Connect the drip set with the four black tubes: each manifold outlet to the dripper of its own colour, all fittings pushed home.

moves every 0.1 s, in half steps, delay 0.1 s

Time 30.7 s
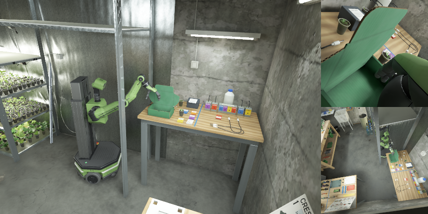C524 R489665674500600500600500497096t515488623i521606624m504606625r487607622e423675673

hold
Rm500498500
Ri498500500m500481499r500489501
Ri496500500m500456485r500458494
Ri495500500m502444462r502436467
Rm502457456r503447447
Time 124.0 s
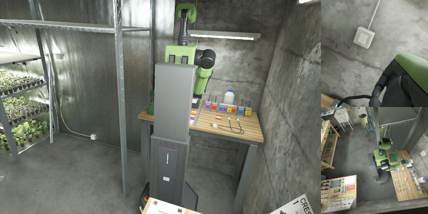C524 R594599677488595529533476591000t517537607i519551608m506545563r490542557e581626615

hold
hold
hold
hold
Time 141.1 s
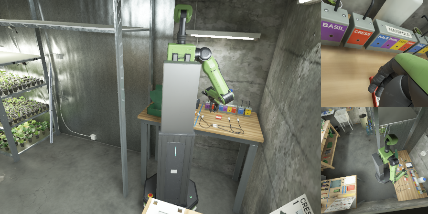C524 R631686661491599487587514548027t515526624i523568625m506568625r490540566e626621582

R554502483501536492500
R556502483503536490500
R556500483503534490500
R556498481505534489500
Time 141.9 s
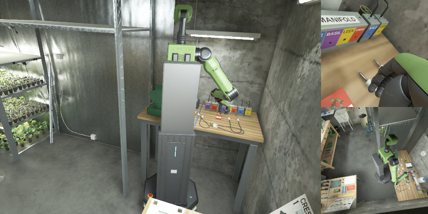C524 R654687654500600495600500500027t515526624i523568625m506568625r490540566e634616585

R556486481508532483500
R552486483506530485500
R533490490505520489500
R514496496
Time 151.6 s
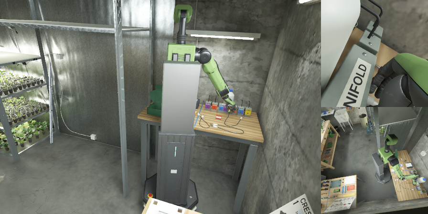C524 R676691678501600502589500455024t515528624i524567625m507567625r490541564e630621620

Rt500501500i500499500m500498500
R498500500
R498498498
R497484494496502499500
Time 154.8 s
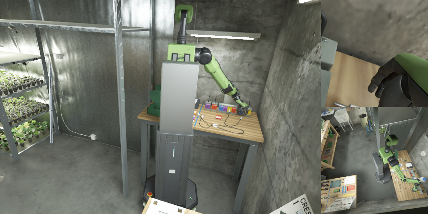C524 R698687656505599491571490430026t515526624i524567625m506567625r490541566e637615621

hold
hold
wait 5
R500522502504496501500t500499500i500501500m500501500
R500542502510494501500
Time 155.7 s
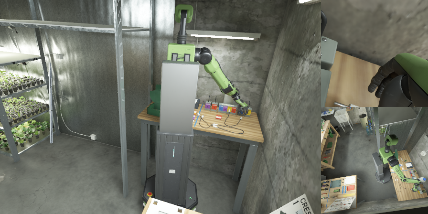C524 R698687656505599491571490430026t515526624i524567625m506567625r490541566e637615621

R498550500512492500500
R500542498512492498500
R500534498510492499500
R498524498508494499500
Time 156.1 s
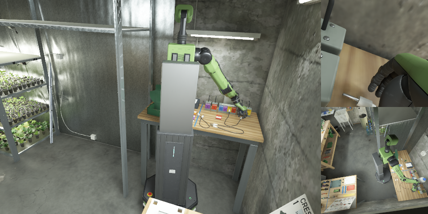C524 R698696657505600498574495433028t515525624i524568625m506568625r490541566e635617621

R498512500
hold
hold
R500504498
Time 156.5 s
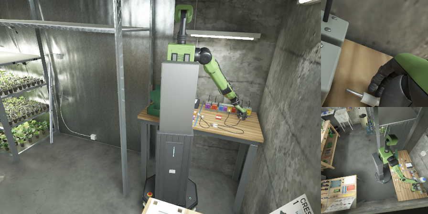C524 R698699657506600502576497435027t515526624i524568625m506568625r490541566e635617620

R500504498t501503501i500497500m500496500
Ri500496500m500495500
R499502496t501503500m500495500
R501504496t501505500i500496500m500495500
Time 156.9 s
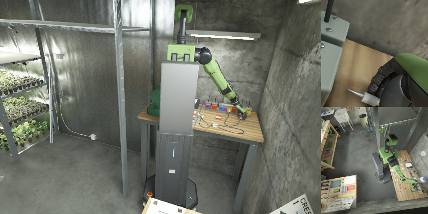C524 R698699657506600503576497435023t514528624i524566625m506565625r490541566e635617621

Ri500496500m500495500
R501506494i500496500m500495500
R501506492t503506500i500496500m500495500
Rt503506500i500496500m500495500
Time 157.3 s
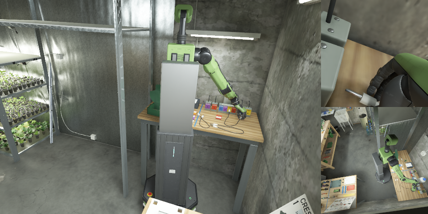C524 R698699658506600503576498436015t512530625i524561625m506559625r490541566e635617621

Rt503506500i500496500m500494500
Rt503502499i500495500m500500499
Ri500495500
Rt503510498i499498499m500496498
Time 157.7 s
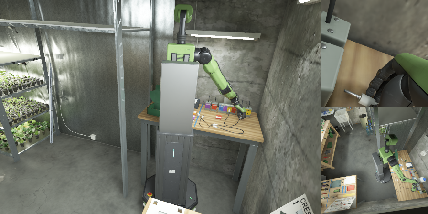C524 R698699658506600503576498435012t512530625i524557625m506556626r490541566e635617621

Rt504521494i498494497m499490496r500500498
Rt506531489i497490495m499486494r500500497
R503502490t506533487i497488495m499486493
R503484492492504499500m499486493r500500497
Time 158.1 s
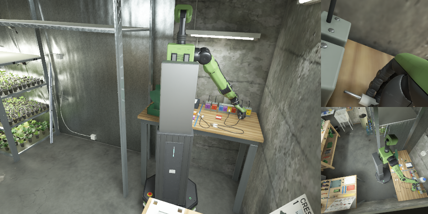C524 R697699658505600503576498435009t512532625i523556625m506555625r490541565e635617621

R505462491486508500500r500500497
R514448486485500496500
R521452477489488491500r500500497
R524466469491476491500
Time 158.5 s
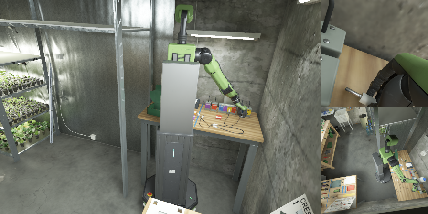C524 R699693656506600496575493434008t513533624i523557625m505555625r490541561e636616620

R521478473495472491500
R512488484497482494500i498486494r500501497
hold
R500500502
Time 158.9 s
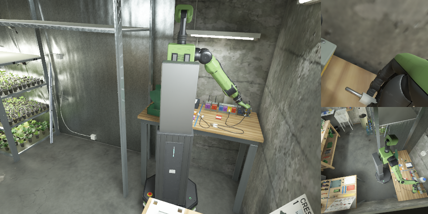C524 R703688651513599493584485447008t513533624i522557625m504555625r490541559e640615609

Rr500501499
B501500499
B510500492
B523500481
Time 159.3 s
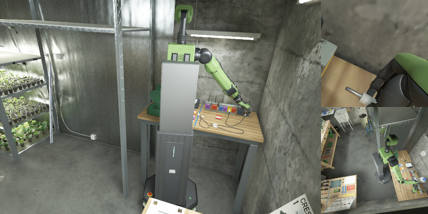C524 R704688651513599493584485447008t513533624i522557625m504555625r490542556e640615609

B533499473
R501504508 B532499475
B519500486
R499498496
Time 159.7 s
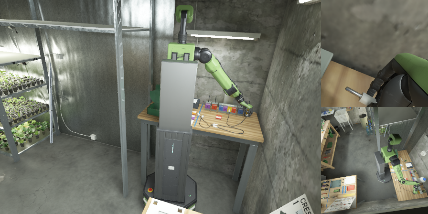C524 R709688651512599492580485442008t513533624i522557625m504555625r490542556e642615613

R497494488
hold
hold
hold
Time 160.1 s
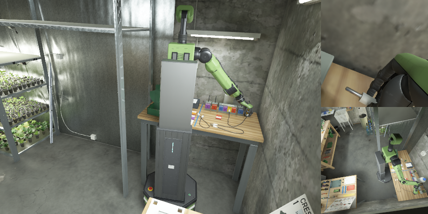C524 R709687650513599492580485441008t513533624i522557625m504555625r490542556e642615614

hold
hold
hold
hold
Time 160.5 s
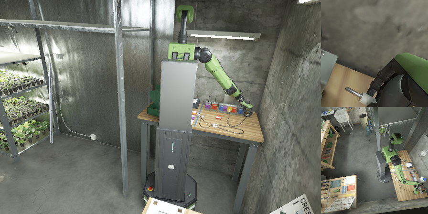C524 R709688652512599492580485442008t513533624i522557625m504555625r490542556e642615614

hold
hold
R506502503502490500500
R510502501502478498500
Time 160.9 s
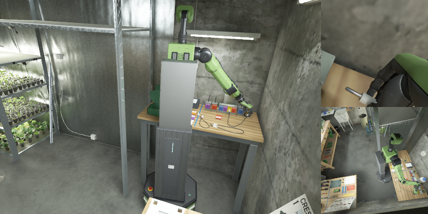C524 R709688651512599492580485441008t513533624i522557625m504555625r490542556e642615614

R512502500504474498500
R513504504504474498500
R512510513506476499500
R510516515506480501500
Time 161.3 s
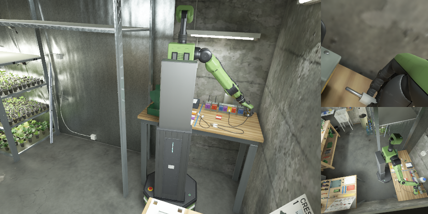C524 R711688652515599496588485455008t513533624i522557625m504555625r490542556e643614609

R505514509504488501500
hold
hold
hold
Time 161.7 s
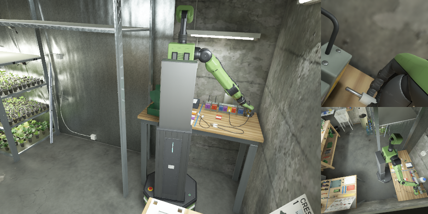C524 R713691654514599500592487463008t513533624i522557625m504555625r490542556e643614608

R505498511
R509498521500500502500
R509498525501500504500
R506500519
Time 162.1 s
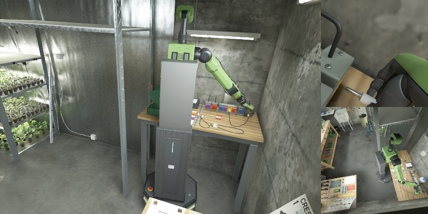C524 R714691656514599501592488463008t513533624i522557625m504555625r490542556e643614611

R504500516500500502500
R503500512
hold
R501500504500500500500
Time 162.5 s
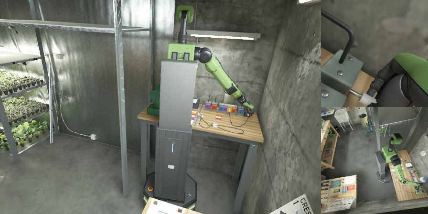C524 R715691660512599501592490463008t513533624i522557625m504555625r490542556e643614616

hold
hold
R501498510500500500500t506535484i498484493m500483491r500501500
R503496520502500502500t508545474i497478489m500478486
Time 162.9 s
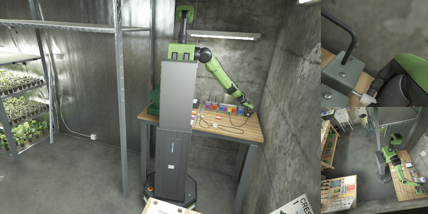C524 R715691660511599501592490463008t513533624i522557625m504555625r490542556e643614616

R505498526502500504500t509547473i497477489m499477486
R508500529502500504500t508547472
R508500529502500504500i496476488
R506496533502498504500
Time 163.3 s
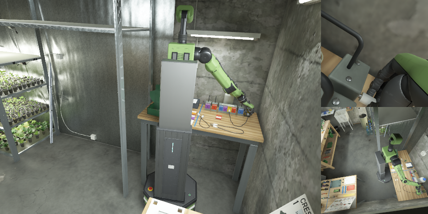C524 R716691663509600501592492462007t512534624i522557625m506555625r490543556e643614621

R507496539504496503500
R508496543504496503500t510547472m499476485
R508496543
R505496536504498501500
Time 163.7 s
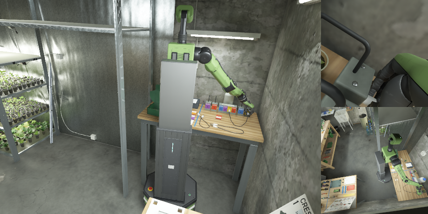C524 R717691665506600502593495463007t512534624i522557625m505555626r490543556e643613626

R503496536
hold
hold
R503498520503496496500
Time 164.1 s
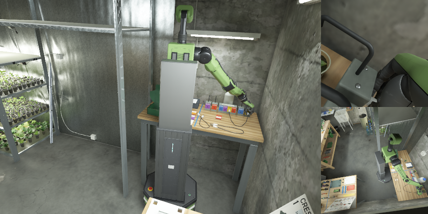C524 R717691666505600501592496462007t511534624i522557625m505555626r490543556e643612629

R501500504503496494500
R499500496503498494500
R499500492501498496500
R499500494
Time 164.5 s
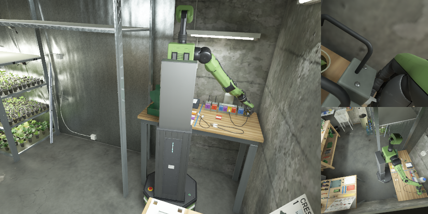C524 R716691665508600502593493463007t513534624i523557625m505555626r490543556e643613624

R501502494500500498500
R501502494
hold
Rt508546473
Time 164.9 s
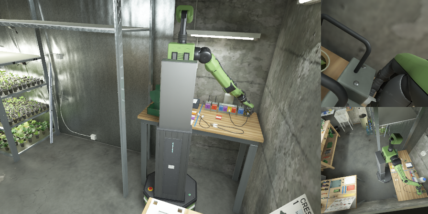C524 R716691665509600502593493463007t514534624i523557625m506555626r490543556e643614623

Rt506536482i498483492m499484490r500499502
R503502494500500500500t503512495i500498498m500500497r500499505
Rt501495500i500508500m500511500r500497507
R502500498t500493500i499510500m499513500r500498507
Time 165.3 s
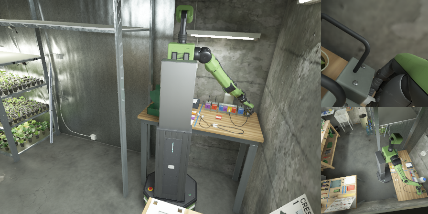C524 R716691665509600503593493463008t515533624i525557625m507555625r490542558e643614622

Rt500492500i500510500m500513501r500499505
Rt500494500i500505500m500505500r500500503
Rt500498500i500501500
Rt500501500m500498500
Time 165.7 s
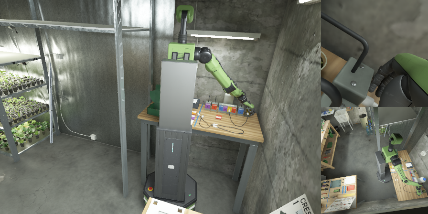C524 R717691664509600502593493463028t515526624i524568625m506569625r490541565e643614622

R498498502
R500494500498500500500
R497472492488504502500
R496452482478508501500
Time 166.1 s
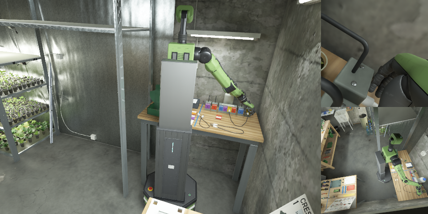C524 R717690664509600502593492463026t515526624i524567625m506567625r490541566e643613622

R492460483480494499500
R488484485486474498500
R485502490490464497500
R483508494492462499500
